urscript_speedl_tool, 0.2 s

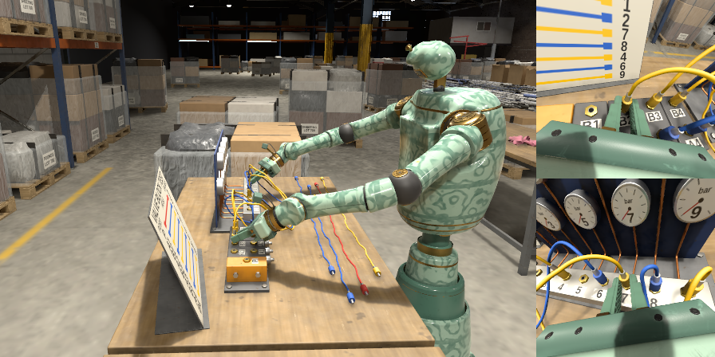R -65 525 1745, -77 54 -33, -39 0 92, 15. L -87 526 1161, -81 53 24, 28 -2 96, 15. Base. Camera 610, 0 28 96, 100 -1 0

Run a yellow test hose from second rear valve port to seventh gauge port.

speedl(in_tool([0.028, 0.001, -0.020, 0.00, 0.00, 0.00]), a=5) # right
rq_move(254) # right
speedl(in_tool([0.026, 0.003, -0.020, 0.00, 0.00, 0.00]), a=5) # left
rq_move(255) # left
set_base([0.000, 0.000, 0.00])
